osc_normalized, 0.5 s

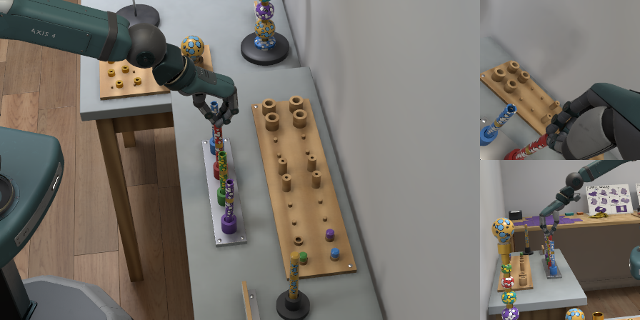R 476 206 158, 1 1 -100, 91 41 1, 0, tips 17 43 122, 24 55 125, 6 50 125. Base. Camera 835 -831 1210, -20 65 -73, 96 27 -2

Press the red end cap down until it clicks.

[0.010, 0.010, 0.071, 0.000, 0.000, 0.000, 1.00, -0.002, -0.030, 0.007, 0.004, 0.026, 0.002, 0.000, 0.032, 0.003, 0.000, 0.000, 0.000]
